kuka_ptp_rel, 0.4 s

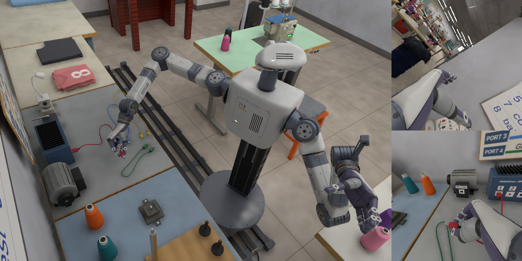R joints 61 91 -81 105 101 -17 38, 529 -407 871, 24 64 -73, 93 -36 0, 1, tips 15 35 125, 16 58 125, 7 44 67, -10 40 58, -21 40 53. L joints 30 44 30 143 23 -89 114, 448 433 1268, 96 -23 13, -24 -97 1, 96, tips 15 12 123, 21 -106 124, 4 -106 125, -13 -107 122, -28 -104 102. Torso joints 620. Base. Camera 984 300 1851, -58 -39 -71, -62 78 8

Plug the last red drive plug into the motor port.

R: PTP_REL {A1 0.08, A2 0.05, A3 0.14, A4 0.11, A5 -0.23, A6 -0.19, A7 0.31}
R: GRIP(0.0)
R: SET_index({index_x -0.2, index_y 1.1, index_z 0.9})
R: SET_middle({middle_x 0.0, middle_y 1.2, middle_z -2.2})
R: SET_ring({ring_x -0.9, ring_y 1.1, ring_z -0.9})
R: SET_little({little_x -0.4, little_y 1.2, little_z -1.3})
L: PTP_REL {A1 -0.04, A2 -0.02, A3 0.07, A4 0.01, A5 0.03, A6 0.01, A7 -0.03}
